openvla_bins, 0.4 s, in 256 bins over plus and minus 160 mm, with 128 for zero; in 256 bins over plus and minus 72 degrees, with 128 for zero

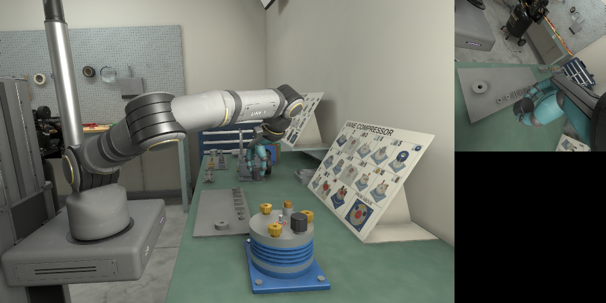R 84 53 740, 5 98 20, -48 -16 86, 26, tips 13 18 104, 21 57 106, 6 57 105. Base. Camera 368, -4 -98 -20

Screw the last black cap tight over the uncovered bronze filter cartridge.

154 141 60 128 125 128 36 128 128 128 128 128 128 128 128 128 128 128 128
